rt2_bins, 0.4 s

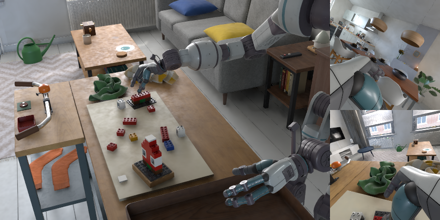R 412 -848 92, 63 -16 -76, -26 -96 -2, 25, tips 7 26 152, 22 89 154, 9 54 92. L 762 120 288, 57 -72 -39, -82 -53 -22, 119, tips 21 14 152, 30 -130 154, 6 -130 154. Base. Camera 1413 649 1030, -53 -67 -52, -77 64 -4

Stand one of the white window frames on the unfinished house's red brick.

0 134 128 132 128 128 135 180 133 122 129 127 134 128 128 128 128 128 128 128 128 128 128 0 128 128 128 128 128 128 128 128 128 128 128 128
